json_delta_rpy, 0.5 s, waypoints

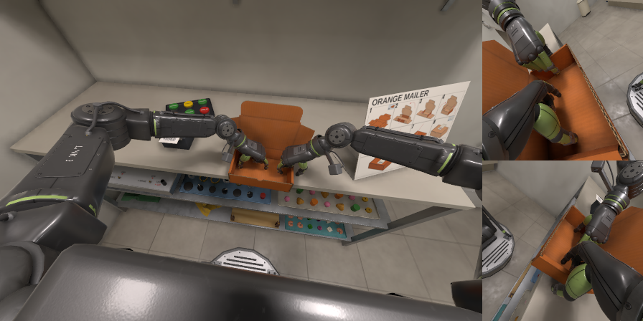R 437 -122 898, 0 -6 -100, 4 100 -6, 30, tips 15 14 124, 15 75 125, 7 44 69, -10 41 60, -22 40 54. L 460 12 875, 0 -1 -100, -8 100 -1, 60, tips 15 5 124, 13 -96 125, 6 -44 69, -10 -41 62, -21 -40 55. Base. Head 8 54. Camera 92 12 1413, 59 8 -80, 14 -99 0

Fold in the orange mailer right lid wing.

{"right": {"position": {"x": 14.2, "y": -26.9, "z": 59.3}, "rotation": {"roll": 8.0, "pitch": -1.0, "yaw": -6.2}, "thumb": {"thumb_x": 0.1, "thumb_y": 1.8, "thumb_z": 0.5}, "index": {"index_x": 0.3, "index_y": 2.0, "index_z": 0.5}, "middle": {"middle_x": -0.8, "middle_y": -1.4, "middle_z": 7.4}, "ring": {"ring_x": 0.0, "ring_y": -1.2, "ring_z": 5.6}, "little": {"little_x": 1.0, "little_y": -1.0, "little_z": 5.0}}, "left": {"position": {"x": -3.7, "y": 1.7, "z": -16.2}, "rotation": {"roll": 0.2, "pitch": 0.6, "yaw": -0.2}, "grip": 0.47, "thumb": {"thumb_x": 0.0, "thumb_y": -7.6, "thumb_z": 1.0}, "index": {"index_x": 1.1, "index_y": 5.4, "index_z": 1.1}, "middle": {"middle_x": -0.1, "middle_y": 0.0, "middle_z": 1.0}, "ring": {"ring_x": -0.4, "ring_y": 0.4, "ring_z": 0.2}, "little": {"little_x": 0.0, "little_y": 0.0, "little_z": 1.0}}, "base": {"forward": -0.2, "left": 0.2, "turn_left": 0.0}}
